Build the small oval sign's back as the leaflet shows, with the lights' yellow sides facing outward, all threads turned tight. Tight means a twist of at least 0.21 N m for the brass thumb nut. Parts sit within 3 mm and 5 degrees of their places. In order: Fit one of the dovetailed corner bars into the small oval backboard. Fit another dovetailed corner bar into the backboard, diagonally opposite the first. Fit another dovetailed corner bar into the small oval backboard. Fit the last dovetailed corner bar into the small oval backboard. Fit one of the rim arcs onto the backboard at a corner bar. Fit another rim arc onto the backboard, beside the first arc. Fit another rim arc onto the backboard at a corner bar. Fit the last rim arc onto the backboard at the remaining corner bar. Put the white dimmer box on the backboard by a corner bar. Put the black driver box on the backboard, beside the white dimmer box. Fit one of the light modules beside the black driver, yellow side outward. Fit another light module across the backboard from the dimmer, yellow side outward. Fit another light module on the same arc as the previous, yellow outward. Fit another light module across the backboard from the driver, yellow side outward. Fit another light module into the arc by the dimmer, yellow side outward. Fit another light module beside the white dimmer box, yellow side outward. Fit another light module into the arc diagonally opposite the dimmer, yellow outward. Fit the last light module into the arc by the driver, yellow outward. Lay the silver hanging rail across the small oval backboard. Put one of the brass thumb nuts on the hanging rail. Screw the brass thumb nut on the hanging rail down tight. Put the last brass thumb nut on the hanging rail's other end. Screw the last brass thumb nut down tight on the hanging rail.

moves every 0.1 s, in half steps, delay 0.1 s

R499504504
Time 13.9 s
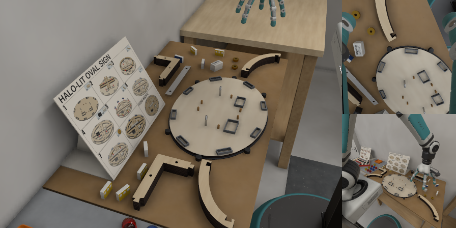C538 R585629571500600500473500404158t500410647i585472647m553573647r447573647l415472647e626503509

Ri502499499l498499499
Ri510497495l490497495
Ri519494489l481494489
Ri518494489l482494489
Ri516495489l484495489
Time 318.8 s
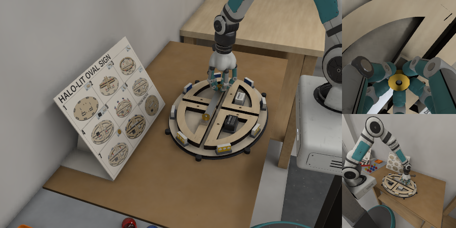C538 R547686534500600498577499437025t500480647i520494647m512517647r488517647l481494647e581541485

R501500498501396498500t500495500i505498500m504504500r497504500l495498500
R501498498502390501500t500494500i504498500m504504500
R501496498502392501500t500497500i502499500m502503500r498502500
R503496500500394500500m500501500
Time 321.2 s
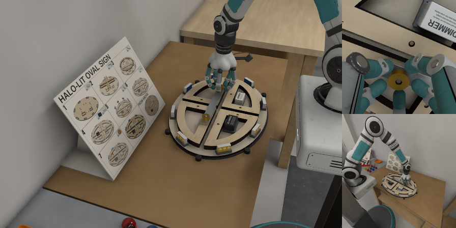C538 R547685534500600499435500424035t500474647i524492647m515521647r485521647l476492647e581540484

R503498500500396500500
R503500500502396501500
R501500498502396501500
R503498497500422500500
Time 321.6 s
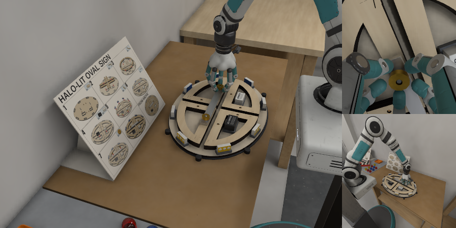C538 R547686534500600500506500400035t500474647i524492647m515521647r485521647l476492647e581540484

R503496497500464500500
R501498498
hold
Ri499500500r500499500l501500500
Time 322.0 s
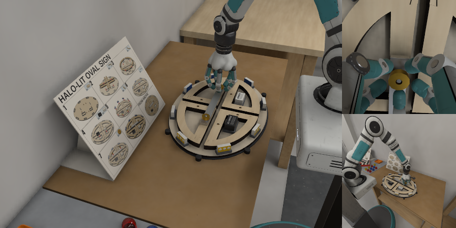C538 R547686534500600500532500405035t500474647i524492647m515521647r485521647l476492647e581540484

Rt500504500i496501500m498497500r502496500l504501500
Rt500505500i495501500m497496500r503495500l505501500
R503498500500502500500t500505500i495502500m497496500l505502500
Rt500505500i495502500m497496500r503495500l505502500
R501498498500510500500t500501500i495502500m497496500r503495500l505502500
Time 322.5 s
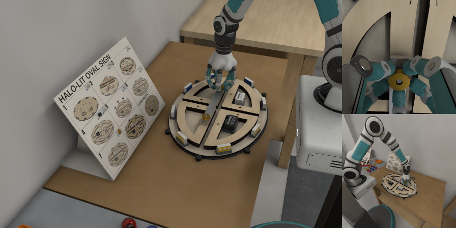C538 R547686534500600500531500405026t500479647i520494647m512517647r488517647l480494647e581540484

R501498498500526500500i499500500m500499500r501499500l503501500
R501498498500552500500t500504498i494502497m497496497r503495497l505501497
R501500498500582500500t500509496i490504494m494492495r506492494l509503495
R501500498500600500500t500511495i486505492m492490493r508488492l512503493
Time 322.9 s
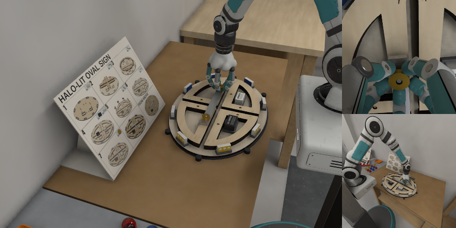C538 R547685534500600500503500400024t500479647i519493648m512516647r489516647l482494647e581540484

R501498498500606500500r507489493
R503498497500606500500i487505493r506489493
R503498497500606500500
R501498498500606500500
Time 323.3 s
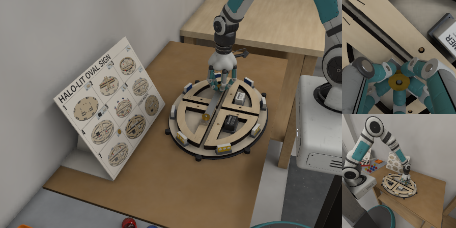C538 R547686534500600500431500427022t500480647i518494647m511515646r489515647l482494647e581540484

R501498498500606500500
R503498497500604500500
R503498497500604500500
R501498498500606500500
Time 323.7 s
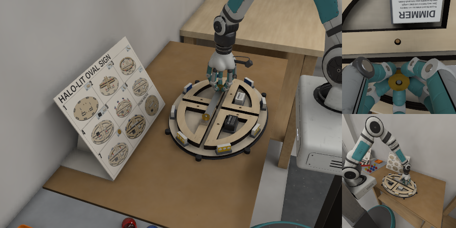C538 R547686534500600500400500497022t500480647i518494647m511515646r489515647l482494647e581540484

R501498498500606500500
R501498498502606501500
R501498498502606501500
R501498498500606500500i488506493m494491494r506488493l512503493
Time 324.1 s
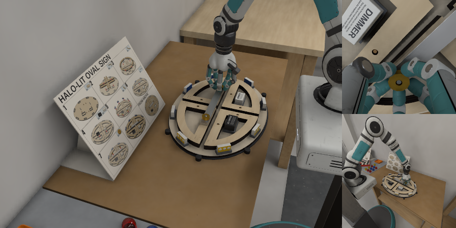C538 R547686534500600500427500569022t500480647i518494647m511516646r489515647l482494647e581540484

R501498498499606502500
R501498498502606501500
R501498498502606501500
R501498498500606500500i488505493m495490495l512503494
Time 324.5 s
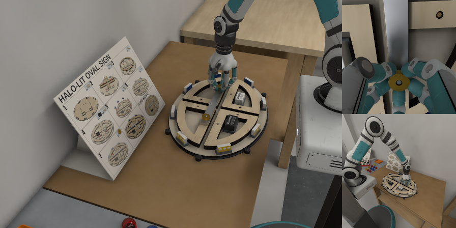C538 R547686534500600500498500600022t500481647i518495647m510516646r489515647l482494646e581540484

R501498498500606500500
R501498498500604500500
R501498498500604500500
R501498498500606500500
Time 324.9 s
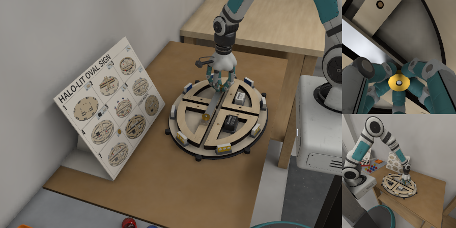C538 R547686534500600500569500572022t500481647i518495647m511516646r489515647l482494646e580541484

R501498498502606501500
R501498498502606501500
R501498498500606500500
R501498498500606500500
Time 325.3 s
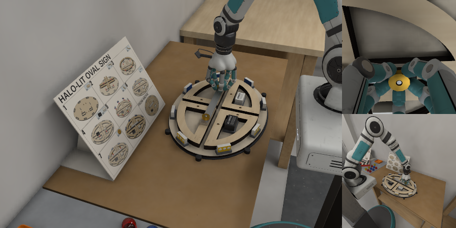C538 R547686534500600500600500502022t500481647i518495647m511516646r489515647l483494646e580541484

R501498498500606500500
R501498498500598500500
R501498498500562500500
Ri487504493m496489494l511504494
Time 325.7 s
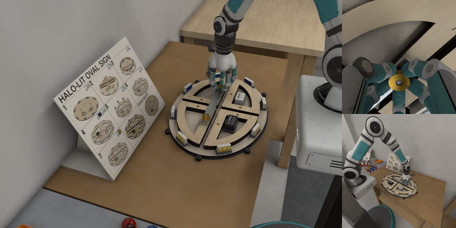C538 R547686534500600500576500435022t500481647i518495647m511516646r489515647l483494646e580541484

hold
R501498498500500500500
hold
Rt500507496i490503495m497492496r505491495l508503496
Rt500502499i497501499m499497499r502497499l503501499
R501498498500498500500t500499500i501500500m500501500r499500500l499500500
R501498498500492500500r499500500
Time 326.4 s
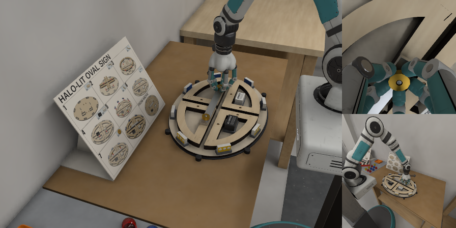C538 R547686534500600500574500432024t500480647i519494647m512517647r489516647l482494647e580541484

R501498498500482500500t500499500m501500500r499501500
R501498498500450500500i501500500m501500500l499500500
R501498498500414500500t500497500i502499500m502502500r498503500l497499500
R501498498500398500500t500496499i505497499m504504499r497504499l494498499
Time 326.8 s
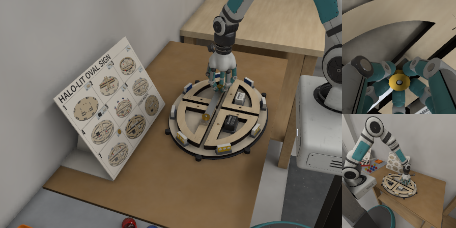C538 R547686534501600500593499463027t500478647i521494647m512518647r487517647l480493647e580541484

R503498500500396500500t500496500i505497499
R504498498500396500500t500498500i503498500m502502500r499502500l497499500
R504498498500394500500i501500500
R501498498500394500500
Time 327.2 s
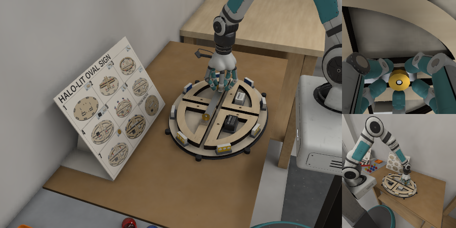C538 R548686534501600500592499539035t500475647i525492647m515521646r485520647l475492646e580540484

R501498498499396502500
R501498498499396502500
R503498500500394500500
R501498498500394500500
